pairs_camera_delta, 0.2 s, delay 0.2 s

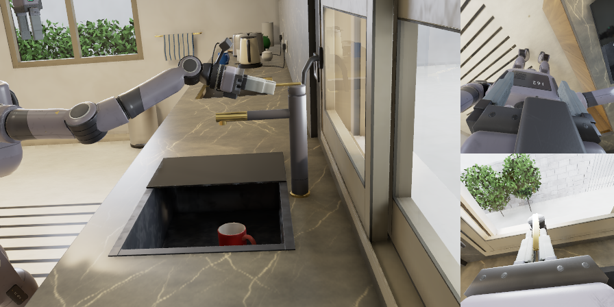R 102 -169 1272, 98 21 1, -6 33 -94, 14. L -632 -375 1586, 8 95 31, 66 18 -73, 94. Camera 1449, -7 -95 -31

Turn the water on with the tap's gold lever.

R: position x=+0 y=-4 z=-1 rotation rx=+0.4 ry=-1.0 rz=+3.0 grip=-14 | L: position x=+0 y=+0 z=+0
